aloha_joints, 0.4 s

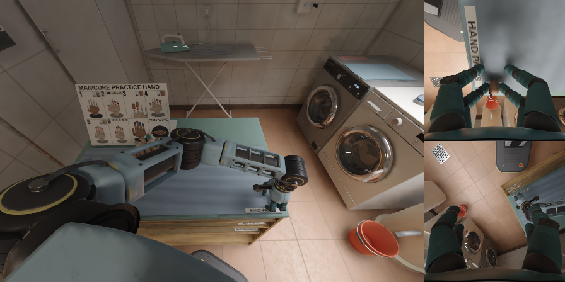R joints 0 133 35 114 -37 96 131, 333 -242 456, 0 0 -100, 0 100 0, 112, tips 19 -66 131, 19 66 131, -19 66 131, -19 -66 131. L joints 64 4 -90 76 -115 82 104, 427 -57 28, 0 0 -100, 87 49 0, 32, tips 19 24 131, 19 -24 131, -19 -15 129, -19 15 130. Torso joints 755. Base. Head 29 49. Camera 122 36 632, 58 32 -75, 48 -88 0
[1.113, 0.065, -1.571, 1.327, -2.013, 1.430, 1.810, 0.29, 0.019, 0.024, 0.131, 0.019, -0.024, 0.131, -0.019, -0.015, 0.129, -0.019, 0.015, 0.130, 0.002, 2.325, 0.607, 1.987, -0.644, 1.675, 2.286, 1.00, 0.019, -0.066, 0.131, 0.019, 0.066, 0.131, -0.019, 0.066, 0.131, -0.019, -0.066, 0.131, 0.755, 0.000, 0.000, 0.000, 0.499, 0.853]

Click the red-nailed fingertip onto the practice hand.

[1.161, 0.135, -1.533, 1.456, -1.976, 1.500, 1.844, 0.29, 0.019, 0.024, 0.131, 0.019, -0.024, 0.131, -0.019, -0.003, 0.125, -0.019, 0.003, 0.125, 0.001, 2.326, 0.608, 1.987, -0.644, 1.675, 2.287, 1.00, 0.019, -0.066, 0.131, 0.019, 0.066, 0.131, -0.019, 0.066, 0.131, -0.019, -0.066, 0.131, 0.755, 0.000, 0.000, 0.000, 0.498, 0.853]
